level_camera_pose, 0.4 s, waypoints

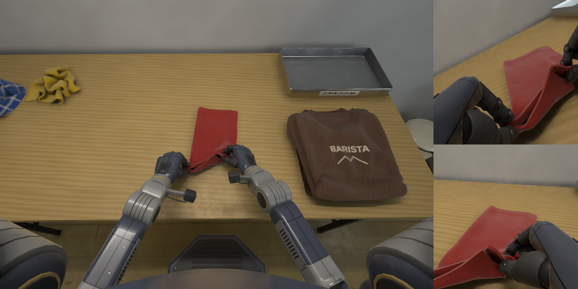R 22 647 311, -59 77 24, 14 -20 97, 0, tips 14 52 123, 16 66 125, 6 46 64, -10 43 56, -22 42 51. L -103 649 285, 26 92 30, 0 31 -95, 0, tips 15 -36 125, 22 -51 126, 7 -49 126, -12 -47 122, -28 -49 109. Base. Head 0 60. Camera 1484, 0 87 50, 100 0 0
R505662328441577524514480597000t500500500i500500500m500500500r500500500l500500500 L474662321526592530500531405000t500500500i500500500m500500500r500500500l500500500 B500500500 E500500

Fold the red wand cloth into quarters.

R507662324438577513497481598000t507532481i506465483m500499499r500500499 L474663320525592530500531405000t505459478i497524488m498512493
